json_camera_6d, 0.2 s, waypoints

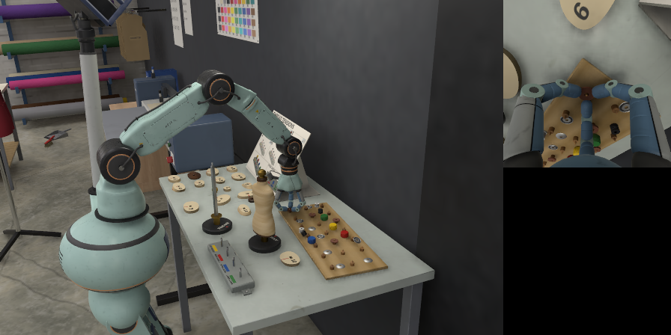R 142 157 1721, 4 94 35, 94 -16 31, 19, tips 0 -18 132, 14 9 132, -15 8 133. Base. Camera 782, -5 -93 -35
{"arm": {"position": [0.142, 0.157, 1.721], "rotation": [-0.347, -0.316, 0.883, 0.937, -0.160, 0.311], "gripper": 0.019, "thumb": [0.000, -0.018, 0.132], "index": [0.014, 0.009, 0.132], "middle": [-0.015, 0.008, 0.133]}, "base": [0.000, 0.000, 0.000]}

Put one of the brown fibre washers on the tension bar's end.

{"arm": {"position": [0.142, 0.149, 1.718], "rotation": [-0.347, -0.316, 0.883, 0.937, -0.160, 0.311], "gripper": 0.004, "thumb": [0.000, -0.013, 0.129], "index": [0.009, 0.005, 0.128], "middle": [-0.008, 0.004, 0.128]}, "base": [0.000, 0.000, 0.000]}
